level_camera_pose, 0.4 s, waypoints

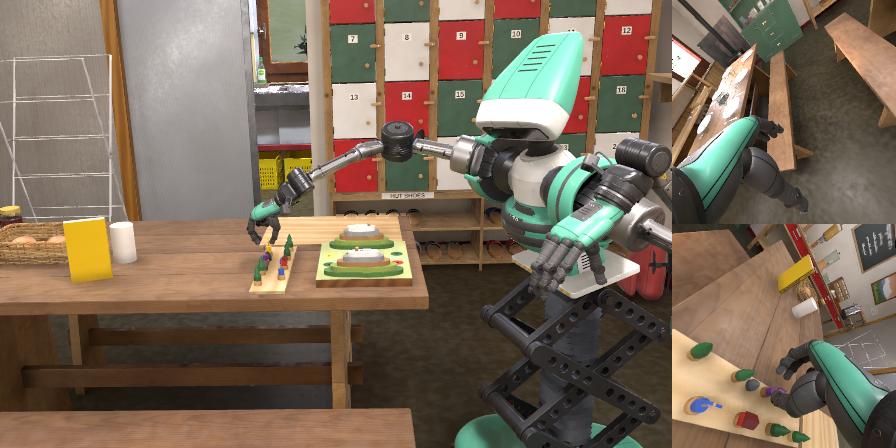R -219 588 1833, -4 94 33, -98 -9 16, 23, tips 15 28 124, 24 66 125, 6 66 126, -10 40 66, -22 39 59. L 354 407 998, 1 100 0, 96 -1 27, 96, tips 15 12 123, 21 -106 124, 4 -106 125, -13 -107 122, -28 -104 102. Base. Camera 693, -1 29 96, 100 3 0
R445647708496594533402491516023t500500500i500500500m500500500r500500500l500500500 L589602500501600500596499527096t500500500i500500500m500500500r500500500l500500500 B500500500

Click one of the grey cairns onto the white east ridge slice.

R443650710495594534401490513023i500500501 L589602499500600500596500527096 B500501500
